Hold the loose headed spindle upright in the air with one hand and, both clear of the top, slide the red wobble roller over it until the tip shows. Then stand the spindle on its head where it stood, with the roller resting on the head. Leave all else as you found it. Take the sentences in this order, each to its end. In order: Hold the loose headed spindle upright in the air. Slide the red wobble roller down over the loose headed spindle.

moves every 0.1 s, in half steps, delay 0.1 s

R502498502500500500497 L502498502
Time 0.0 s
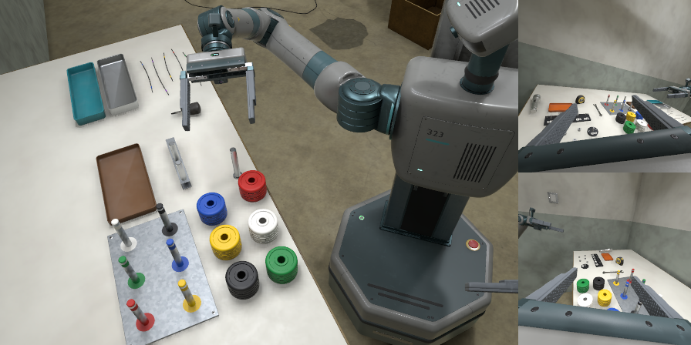C550 R464652415503529404400505498128e490677546 L555649300401509513508460591128e678703310

R502500504 L500500508
R502504510500498500490 L493502520498500500495
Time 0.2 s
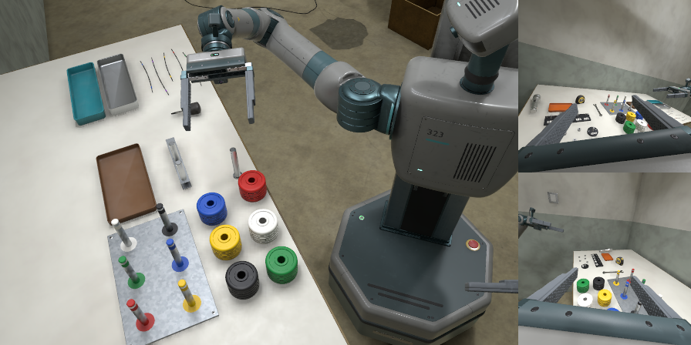C550 R464652415503529404400505498125e490678546 L555649301401509513508460591128e678703310

R499514520 L482504545496502502500
R494526534498496502486 L469510573494504502495
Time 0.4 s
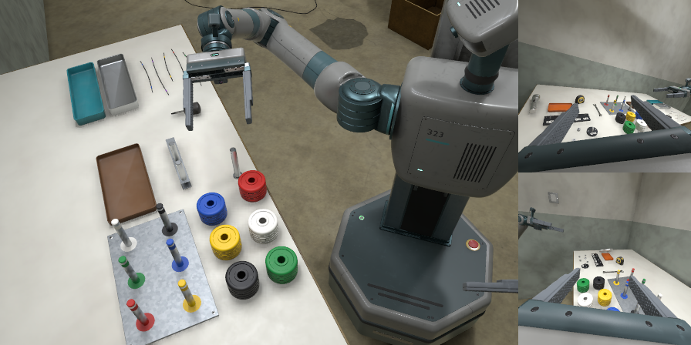C550 R464653416504529404400505497115e490678546 L554649302401509513508461592123e678703310

R490540548498494502500 L456514598492504502500
R489552562498490502485 L447520618490504502496
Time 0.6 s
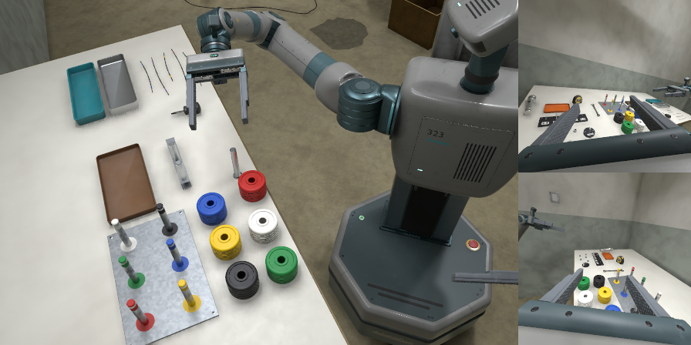C550 R463655419505529404400504496101e491681547 L551650308401509514509462592118e677704310

R489562570500488502500 L440522627490506502500
R487570571500488502487 L438526631490506502496
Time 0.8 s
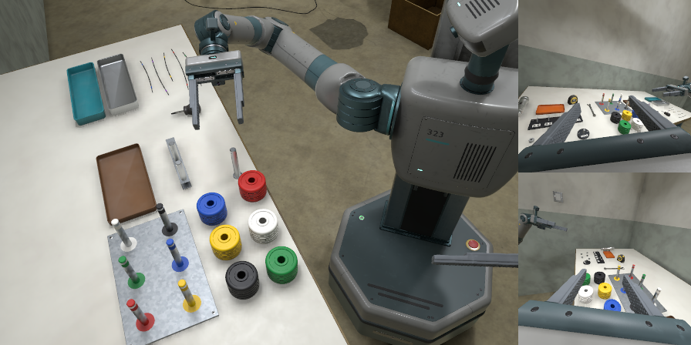C550 R462661425508528404400504493086e495689549 L545653320402509515511466593114e673704309

R489576570500488502500 L438528631490506502500
R491580568500486502489 L438532633490506502496
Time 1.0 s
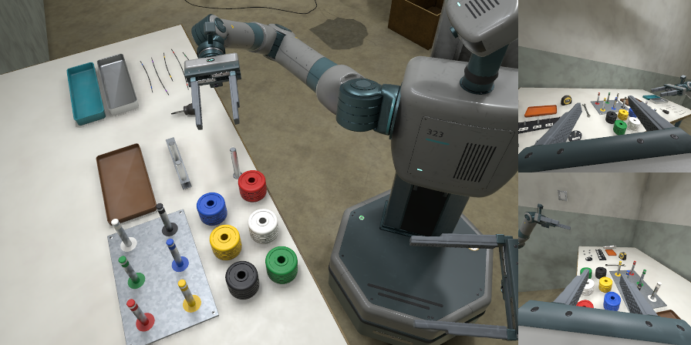C550 R460667431511527404401503490073e498696549 L540655330402510516512468594110e668705309

R493586564500486502500 L436534631488508503500
R495588560500484502492 L436536629488508503497
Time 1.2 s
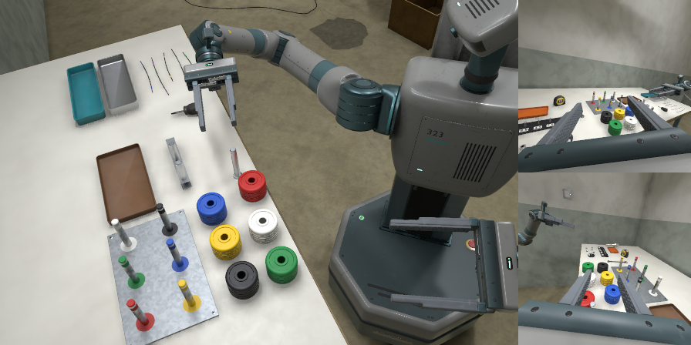C550 R459672435514527405401503487062e500699550 L536657338402510517513471595106e665705308

R498594552500484502500 L436540629488508503500
R500596542500484502495 L436544627488506501497
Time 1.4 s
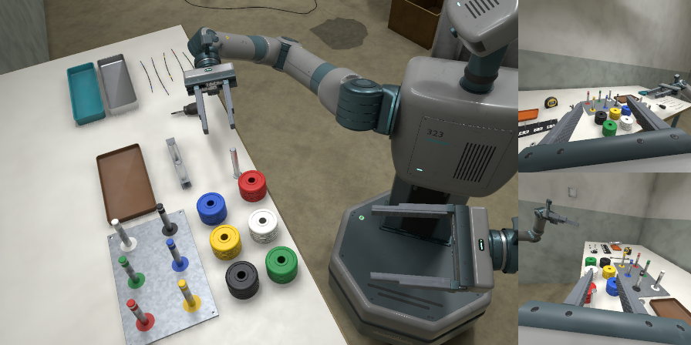C550 R459679440518527405402502482054e502704550 L530660348402509519516474595103e658707309

R504600534500484502500e519562487 L436546627490506502500
R507600524500482502500 L436548625490506502500
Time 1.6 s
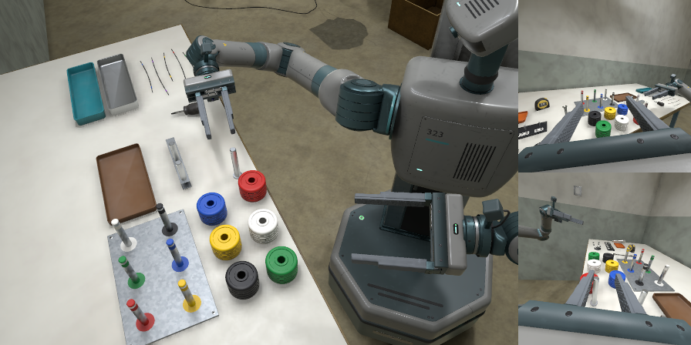C550 R459689443523526406403502477049e505712549 L523665361403510520518478596100e644712311

R509594514500484502500 L436552623488506501500
R512582505500486502500 L434556621488506503496e388546549
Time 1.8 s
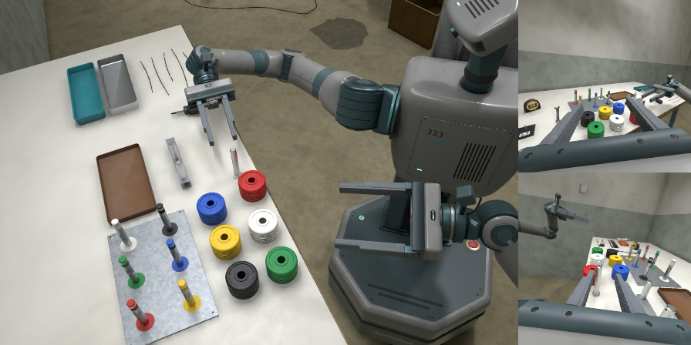C550 R459696445526526407404501473049e506714548 L519668368403510521519480596100e639714312

R512564501500490502500 L435558619488506503500
R510544498500492502500 L435562617488506501500
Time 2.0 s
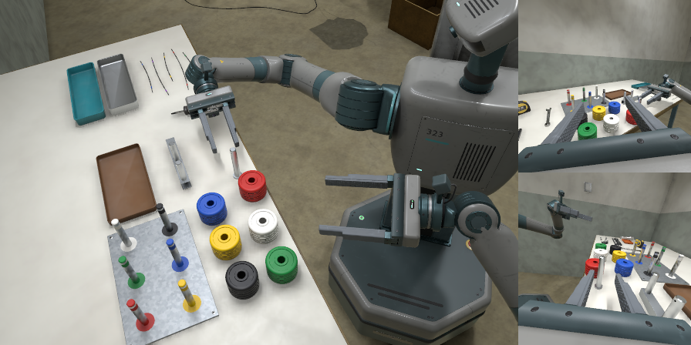C550 R460702445529526408405501470049e507718547 L513673378403510522521484597096e629718316

R508526498 L437564615488506501500
L437570613488506501500
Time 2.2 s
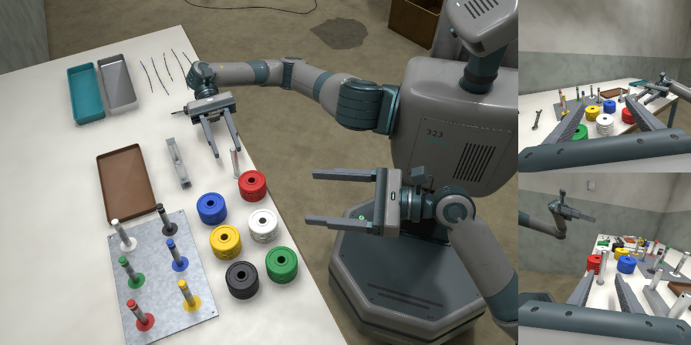C550 R460706445531526409405500468049e507721546 L507678387403510524522487597096e621722321

R504504500 L437574611488506503500e423552575
R502500500 L435576611488508503500e431550575
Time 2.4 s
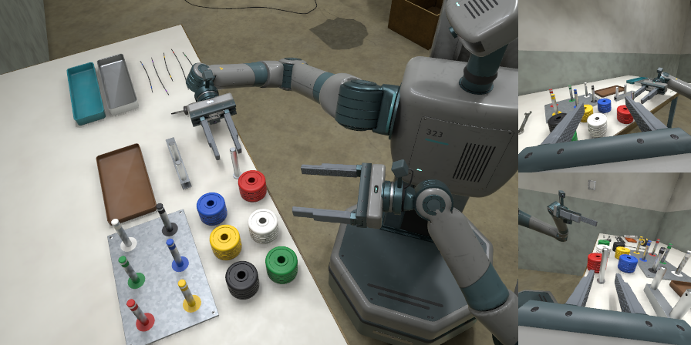C550 R460707445532526409406500467049e507721546 L502684396404511525524490597096e613726326

L437576605488508501500
L442574597488506501500
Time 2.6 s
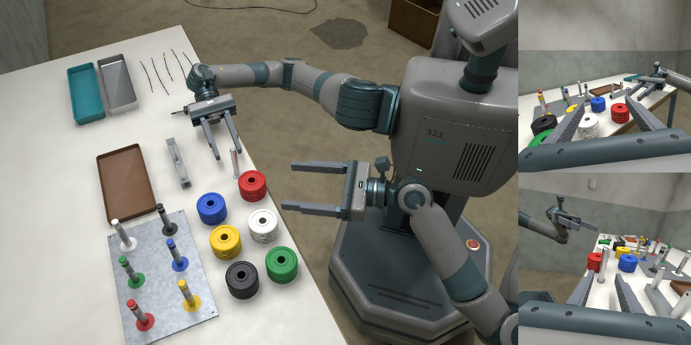C550 R461707445532526409406500467049e507721546 L496690404404511526526494596096e607730332

L452562580490504502500
L467548559492504502500
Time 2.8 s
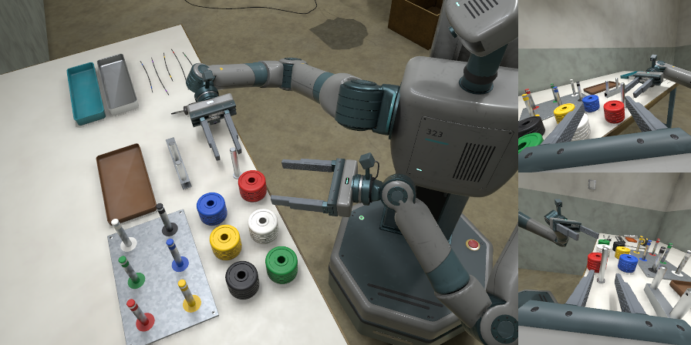C550 R460707445532526409406500467049e507721546 L491696412405512528527497596096e603734338

L480530535
hold
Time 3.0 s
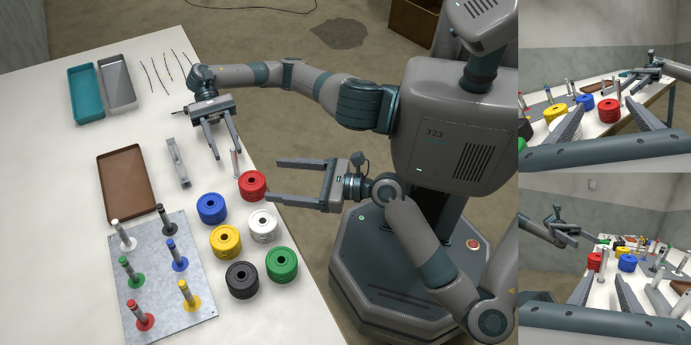C550 R460707445532526409406500467049e507721546 L488701417405512528528500596096e599738344

L498504508
hold
